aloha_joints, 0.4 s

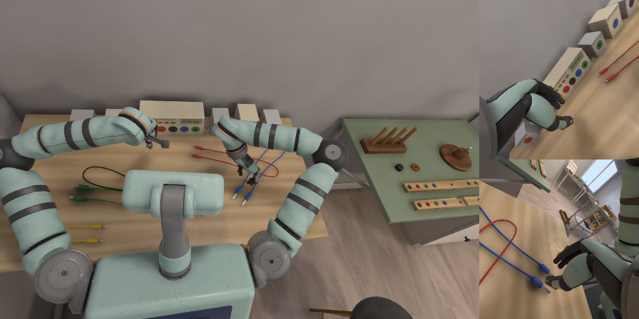R joints 144 72 -106 118 -108 144 -36, 429 -236 892, 0 0 -100, -68 -73 0, 26, tips 13 20 105, 18 59 106, 3 58 105. L joints 118 58 -55 117 118 -120 114, 530 63 959, 0 0 -100, -98 17 0, 25, tips 13 -20 105, 18 -59 105, 4 -58 105. Torso joints 68. Base. Camera 3 -2 1653, 53 -24 -81, -15 -97 19
[2.068, 1.018, -0.965, 2.042, 2.067, -2.089, 1.994, 0.32, 0.013, -0.020, 0.105, 0.018, -0.059, 0.105, 0.004, -0.058, 0.105, 2.512, 1.253, -1.849, 2.061, -1.888, 2.520, -0.634, 0.32, 0.013, 0.020, 0.105, 0.018, 0.059, 0.106, 0.003, 0.058, 0.105, 0.068, 0.000, 0.000, 0.000]

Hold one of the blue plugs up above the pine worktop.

[2.067, 1.018, -0.965, 2.043, 2.067, -2.089, 1.994, 0.31, 0.013, -0.020, 0.105, 0.018, -0.058, 0.106, 0.004, -0.058, 0.105, 2.463, 1.241, -1.805, 2.097, -1.860, 2.477, -0.568, 0.32, 0.013, 0.020, 0.105, 0.018, 0.058, 0.106, 0.004, 0.058, 0.105, 0.068, 0.000, 0.000, 0.000]
